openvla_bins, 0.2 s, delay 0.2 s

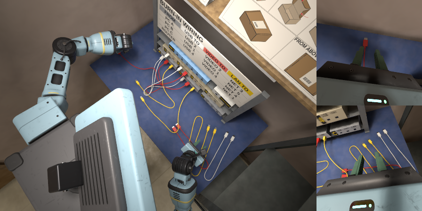R 224 205 1006, 58 -28 77, 66 72 -23, 33. L -238 -366 1226, -31 -14 94, 80 -58 17, 32. Base. Camera 1166, 0 -28 -96

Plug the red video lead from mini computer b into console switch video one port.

128 128 128 128 128 128 76 125 129 138 128 128 128 74 128 128 128
